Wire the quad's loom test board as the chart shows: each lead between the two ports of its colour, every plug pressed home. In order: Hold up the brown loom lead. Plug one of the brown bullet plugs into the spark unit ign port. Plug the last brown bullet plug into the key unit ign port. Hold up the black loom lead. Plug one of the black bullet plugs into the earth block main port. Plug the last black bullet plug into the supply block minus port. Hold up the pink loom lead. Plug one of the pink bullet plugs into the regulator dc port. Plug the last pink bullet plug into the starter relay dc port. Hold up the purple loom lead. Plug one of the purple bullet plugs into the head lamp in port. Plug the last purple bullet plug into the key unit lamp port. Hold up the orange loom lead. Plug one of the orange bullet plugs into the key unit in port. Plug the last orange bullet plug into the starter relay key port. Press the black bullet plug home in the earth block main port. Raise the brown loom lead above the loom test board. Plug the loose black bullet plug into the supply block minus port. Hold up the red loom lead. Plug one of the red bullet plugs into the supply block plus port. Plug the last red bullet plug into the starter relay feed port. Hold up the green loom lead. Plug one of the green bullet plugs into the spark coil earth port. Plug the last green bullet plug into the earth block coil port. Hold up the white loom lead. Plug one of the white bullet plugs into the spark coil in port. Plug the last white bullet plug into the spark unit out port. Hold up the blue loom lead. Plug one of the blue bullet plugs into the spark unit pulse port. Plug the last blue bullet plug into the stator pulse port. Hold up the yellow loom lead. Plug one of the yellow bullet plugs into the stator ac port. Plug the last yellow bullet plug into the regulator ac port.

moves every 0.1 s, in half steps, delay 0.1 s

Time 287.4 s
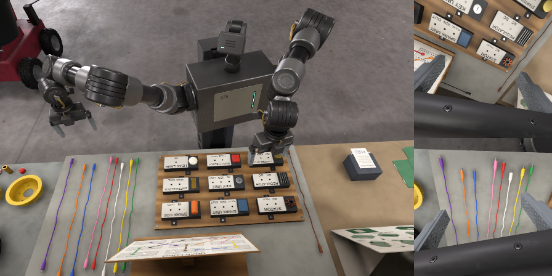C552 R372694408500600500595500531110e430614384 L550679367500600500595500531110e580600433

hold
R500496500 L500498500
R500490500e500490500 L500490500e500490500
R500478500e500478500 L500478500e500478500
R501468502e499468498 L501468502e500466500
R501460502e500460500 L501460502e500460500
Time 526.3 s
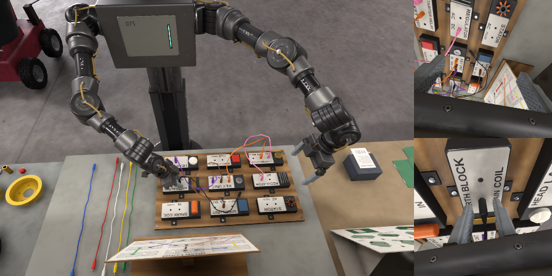C552 R471744379542590510477500597026e396657405 L581692365466594497509500400110e563616422

hold
hold
hold
hold
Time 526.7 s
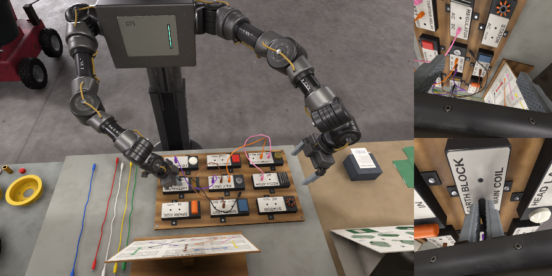C552 R471744379542590510477500597010e396657405 L581692365466594497509500400110e563616422

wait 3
R500490500
R500480500
R500470500
R500472500
hold
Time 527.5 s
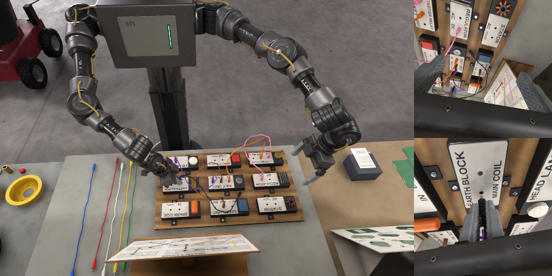C552 R471739379542590510477500597010e394655404 L581692365466594497509500400110e563616422

R500496500
R500500500
hold
hold
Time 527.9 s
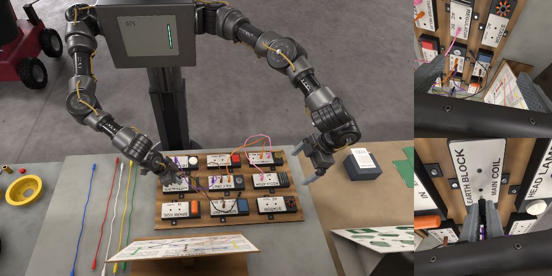C552 R471739379542590510477500597010e394654404 L581692365466594497509500400110e563616422

R498502500502500496500
R496506500501502490500
R496514500501502490500
R496520500501500492500
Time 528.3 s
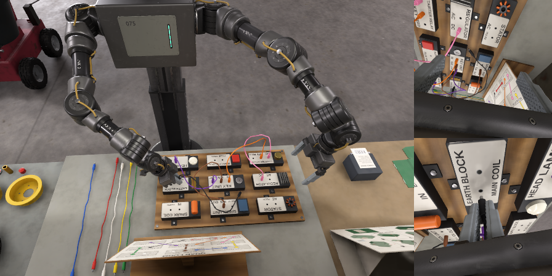C552 R471740379546588510478501597010e391657404 L581692365466594497509500400110e563616422

R500522500
R500520500
R500522500
R500524502
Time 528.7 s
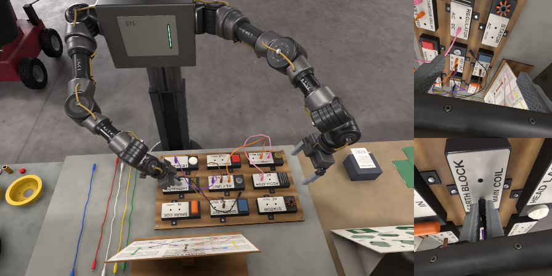C552 R471743379548587511477501597010e391659405 L581691366466594497509500400110e563616422

R500522500
hold
hold
hold
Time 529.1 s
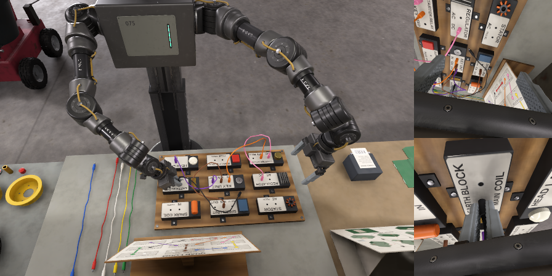C552 R471744379548587511477501597010e392660405 L581691366466594497509500400110e563616422

R500504500
R500494500
hold
hold
hold
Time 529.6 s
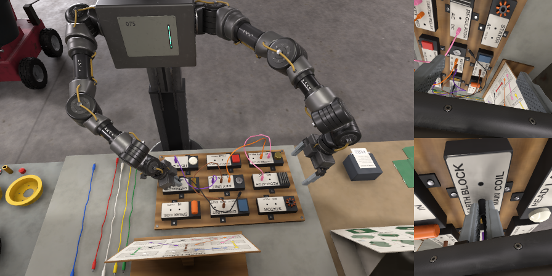C552 R471744379547588511477500597010e392659405 L581692365466594497509500400110e563616422

R500496500500500500514 L481500516500494500460
R500498500 L460504528500488500500
L442500541502486500500
L434496548502486498500
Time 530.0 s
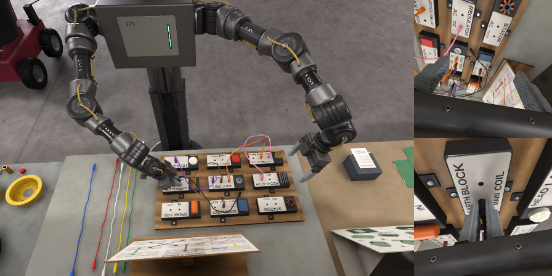C552 R471744379547588512477500597010e393659405 L575693368466594495515500401085e573613431

R498494500 L426494551500484498500
R490480499 L411496558498478498500
R476464496 L398498566500474500500
R465440493e448462481 L386498575500472502500
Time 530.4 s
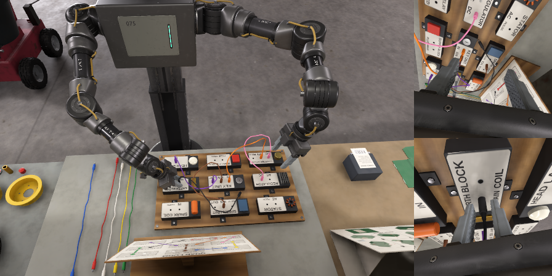C552 R470742379547588511477500597024e389657404 L559692380469595490528499404070e588616448

R461418491e442450479 L380498577500472502500
R457404490498500502500e444436477 L379502581500472502500
R457398492497498508520e458430480 L379502581502472504500
R463418491494494523500 L385502579503472506500
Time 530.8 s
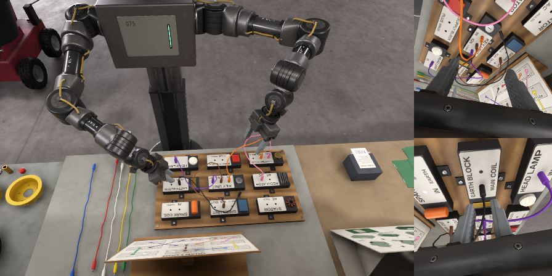C552 R461725377546588510477501597024e377645400 L536691395472595483547498412070e592618454

R471450493490488541500 L396502572500476504500
R477472492485486552500 L419504556500482504500
R479478488485486554500e611414504 L447504537502488504500
R459456470488488543500e583400509 L474502520
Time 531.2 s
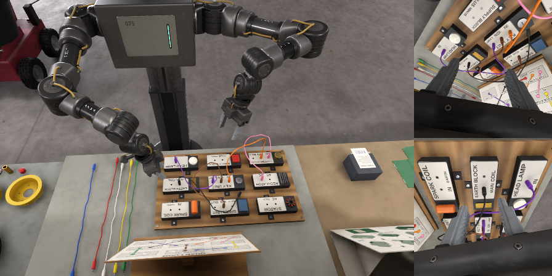C552 R455714375520598504470502595044e392629398 L517691407473594478560499420070e589619449

R437426447491492531500e543390510 L489500511502498502500
R426412438495496516500e503406506
R429416442e486432505 L494502503
R448430453e484450503
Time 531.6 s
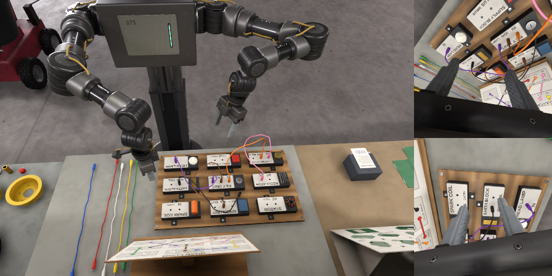C552 R443700365501600500464500593044e395610400 L515692410473594479562500421070e588618449

R465458469e494464505
R485478485e496480502
hold
R500500500
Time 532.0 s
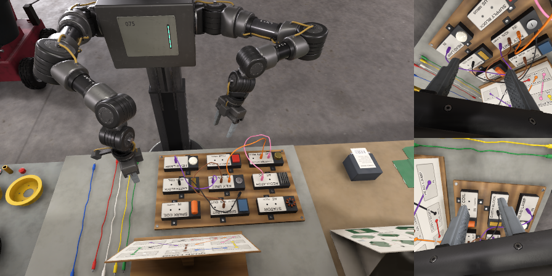C552 R437692359501600500464500593044e393605400 L515692409473594479562500421070e588618449

hold
hold
hold
hold
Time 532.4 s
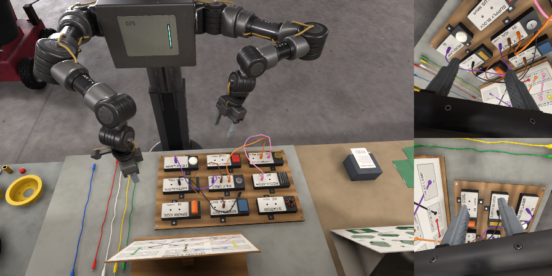C552 R437692359500600500464500593044e393606400 L515692409473594479562500421070e588619449

B503500507
B508500519
R502500500 L502500500 B513500534
B518501548
